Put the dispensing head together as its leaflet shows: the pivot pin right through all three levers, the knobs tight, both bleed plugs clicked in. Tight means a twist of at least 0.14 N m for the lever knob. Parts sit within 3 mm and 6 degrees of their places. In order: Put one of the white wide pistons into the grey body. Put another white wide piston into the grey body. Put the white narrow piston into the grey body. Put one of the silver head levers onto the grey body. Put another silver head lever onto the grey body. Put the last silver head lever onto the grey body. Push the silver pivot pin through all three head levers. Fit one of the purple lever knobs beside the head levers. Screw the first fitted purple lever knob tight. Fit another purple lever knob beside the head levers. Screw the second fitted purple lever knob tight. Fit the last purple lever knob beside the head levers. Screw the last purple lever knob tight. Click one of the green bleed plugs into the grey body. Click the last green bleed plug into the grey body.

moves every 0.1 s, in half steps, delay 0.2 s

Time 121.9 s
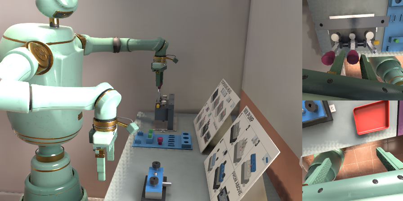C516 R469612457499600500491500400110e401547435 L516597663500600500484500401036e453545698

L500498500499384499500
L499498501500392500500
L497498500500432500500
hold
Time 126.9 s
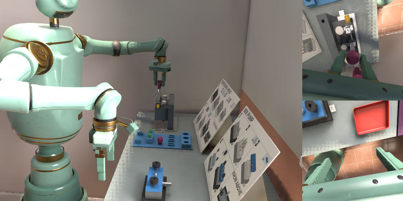C516 R469612457499600500491500400110e401547435 L516597662500600500405500531036e453550697

L500500500499384501500
L500500500500382500500
L500498500500382500500
L499498499500382500500
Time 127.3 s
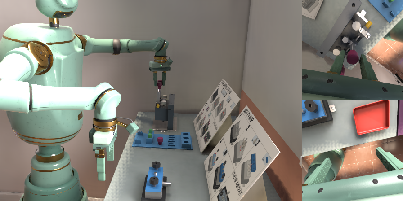C516 R469612457499600500491500400110e401547435 L516597663500600500415500447036e453547697

L497498500500384500500
L499500501500384500500
L500500500499382501500
L500498500497382500500
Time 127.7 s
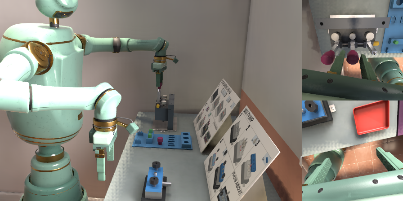C516 R469612457499600500491500400110e401547435 L516597663500600501487501401036e453545698

L499498499499390499500
L499498499500432500500
L500500500500476500500
hold
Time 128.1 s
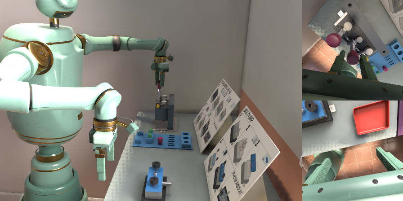C516 R469612457499600500491500400110e401547435 L516597663500600500563500423036e453543698

hold
L497498500500500500464
hold
hold
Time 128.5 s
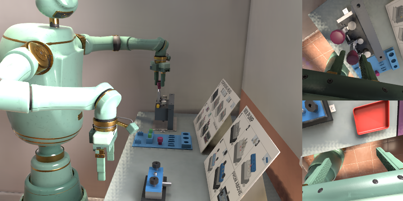C516 R469612457499600500491500400110e401547435 L516597663500600500567500426036e453543698

hold
L500500500500508500500
L500500500500546500500
L500500500500586500500
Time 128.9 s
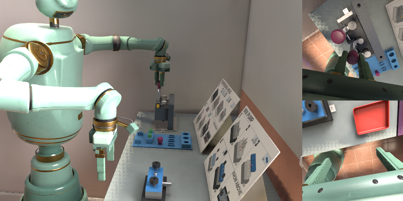C516 R469612457499600500491500400110e401547435 L516597663500600500566500425026e453543698

L500500500500604500500
L500500500500608500500
L500500500500610500500
L499500501501610499500
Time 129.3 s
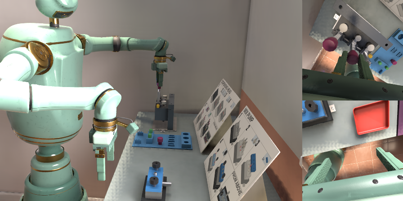C516 R469612457499600500491500400110e401547435 L516597663499600500510500400026e453545698

L499500501501610499500
L499500501500608500500
L500500500500608500500
L500500500500610500500
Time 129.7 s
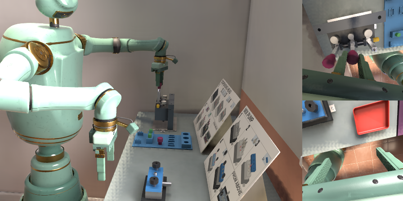C516 R469612457499600500491500400110e401547435 L516597663500600500434500425026e453547697

L500500500501610499500
L499500501501608499500
L499500501500608500500
L499500501500608500500
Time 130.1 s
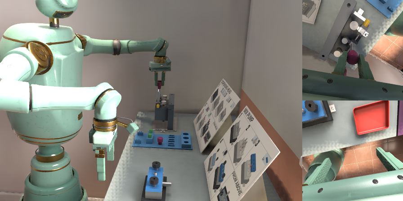C516 R469612457499600500491500400110e401547435 L516597663500600500400500497026e453550697

L500500500501610499500
L500500500501606499500
L500500500500582500500
L499500501500558500500
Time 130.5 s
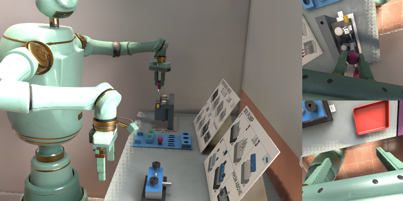C516 R469612457499600500491500400110e401547435 L516597662500600500430500571026e453553696

L499500501500548500500
L499500501500546500500
L499500501500546500500
L500500500500546500500
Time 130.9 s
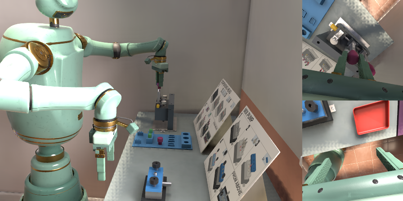C516 R469612457499600500491500400110e401547435 L516597663500600500468500595026e453554696

L500500500501546499500
L500500500501546499500
L499500501500546500500
L499500501500544500500
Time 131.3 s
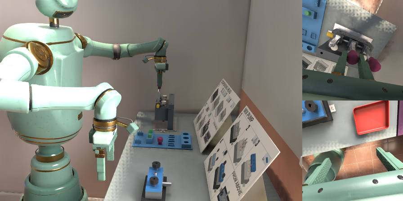C516 R469612457499600500491500400110e401547435 L516597662500600500501500600026e453556696

L500500500500492500500
hold
hold
hold
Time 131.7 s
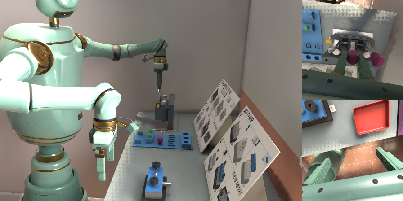C516 R469612457499600500491500400110e401547435 L517597663500600500511500599026e453556696

hold
L499500501500500500513
hold
hold
hold
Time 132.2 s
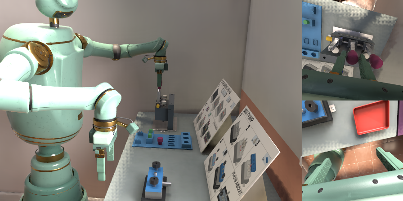C516 R469612457499600500491500400110e401547435 L516597663500600500511500599039e453556696

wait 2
L499470496500472500500
L499446484500440500500
L499462448500418500500
L499492411500406500500
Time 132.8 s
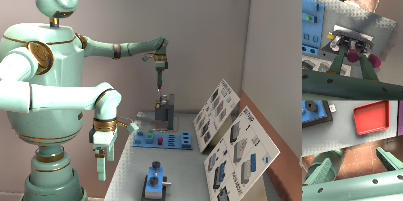C516 R469612457499600500491500400110e401547435 L516591661500600500489500599039e454552696

L499510391500402500500
L499518388499400501500
L499528391499396501500
L498538395499394501500
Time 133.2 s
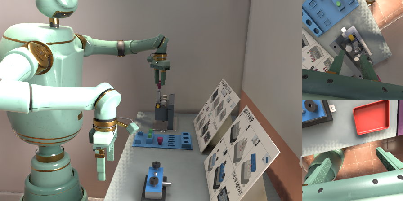C516 R469612457499600500491500400110e401547435 L516592640500600500426500568039e464550688

L498552401500396500500
L499564408499398499500
L499572414499398499500
L499576419497398500500
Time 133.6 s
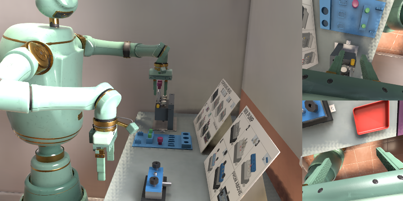C516 R469612457499600500491500400110e401547435 L516603618500600501400500496039e473551677

L499578419497400500500e526538438
L498580418499400499500
L499580419499402499500
L499578425499404499500
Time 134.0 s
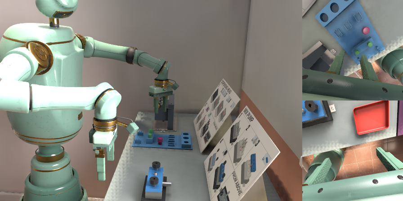C516 R469612457499600500491500400110e401547435 L516620601500600501430500429039e480558663

L499574448499416499500
L500562472499434499500
L499536490497462500500
L499512499
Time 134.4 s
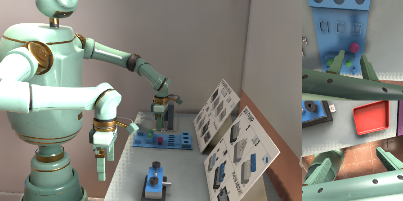C516 R469612457499600500491500400110e401547435 L515636589500600501484501401039e482565651

hold
hold
L501518501
L501538501501500499500
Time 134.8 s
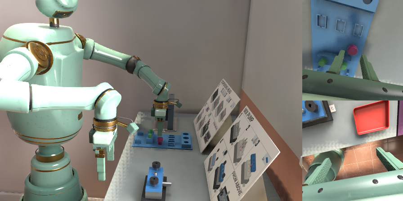C516 R469612457499600500491500400110e401547435 L515637588500600500490500401039e481566650

L500544500
L500538500
L500520500
L499506501
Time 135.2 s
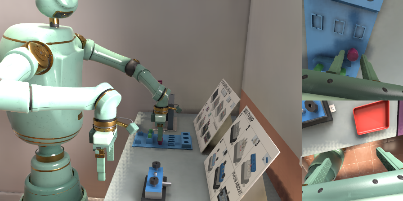C516 R469612457499600500491500400110e401547435 L516646588500600500490500401039e480570648

hold
hold
L500498500500500500461
hold
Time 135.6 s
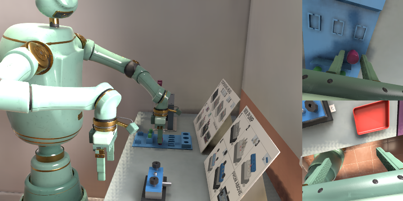C516 R469612457499600500491500400110e401547435 L516646588500600500490500401039e480571648

hold
hold
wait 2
L500470500500488500500
L500442503500476500500
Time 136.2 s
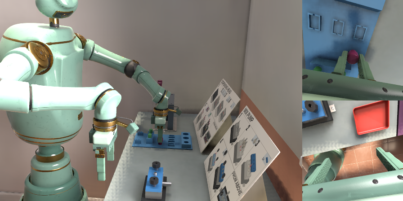C516 R469612457499600500491500400110e401547435 L516646588500600500490500401026e480571648

L498426516500468500500
L498424533500464500500
L497426548499462501500
L498430558499462501500
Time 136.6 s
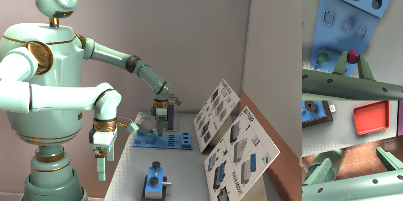C516 R469612457499600500491500400110e401547435 L516632592501600500511500401026e481563654

L498434564501462501500
L498432564501462501500
L498432564500462503500
L498432564500462503500
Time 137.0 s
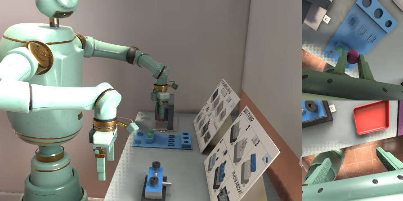C516 R469612457499600500491500400110e401547435 L515617604501600500539500408026e479553667

L498432564500462500500
L498432564500462500500
L498434564501462501500
L497434565501462501500
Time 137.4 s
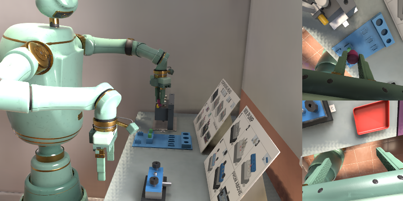C516 R469612457499600500491500400110e401547435 L515603618501600499563499422026e474543678

L497444568500462503500
L498454575499462501500
L498470581500462500500
L498482581501462501500
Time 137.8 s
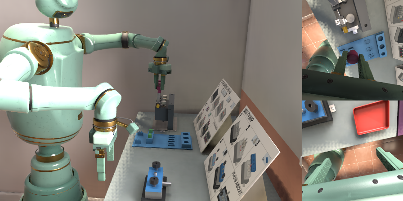C516 R469612457499600500491500400110e401547435 L515591632500600499582499443026e466536687

L497500571501466501500
L500512557500472500500
L498512533501484499500
hold
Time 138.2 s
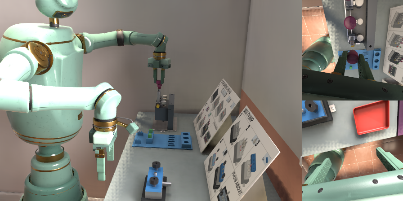C516 R469612457499600500491500400110e401547435 L515590647500600499594500466026e459535694

hold
hold
L501508499499500501500
L501516499
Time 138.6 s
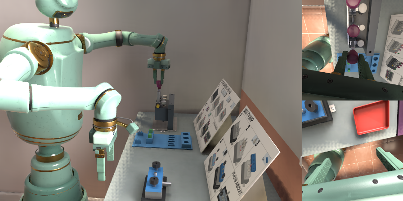C516 R469612457499600500491500400110e401547435 L515591649500600500595500468026e458536694

L501518499
L500514500
L499512501
L499510501
